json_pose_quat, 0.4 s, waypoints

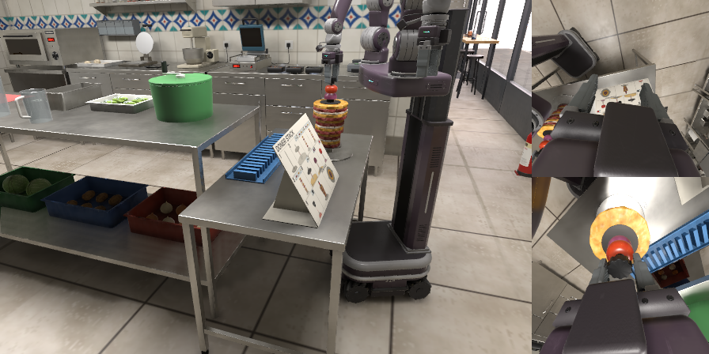R 270 -112 1057, -1 0 -100, 74 67 -1, 44. L 126 478 1167, 2 10 -100, 71 70 8, 77. Base. Camera 651 1520 1328, -4 -91 -41, -100 5 -3
{"right": {"position": [0.270, -0.112, 1.057], "rotation": [0.004, -0.407, -0.913, 0.003], "gripper": 0.044}, "left": {"position": [0.126, 0.478, 1.167], "rotation": [0.008, -0.382, -0.923, -0.049], "gripper": 0.077}, "base": [0.000, 0.000, 0.000]}

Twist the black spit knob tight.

{"right": {"position": [0.270, -0.112, 1.056], "rotation": [0.003, -0.357, -0.934, 0.003], "gripper": 0.037}, "left": {"rotation": [0.008, -0.382, -0.923, -0.048]}}
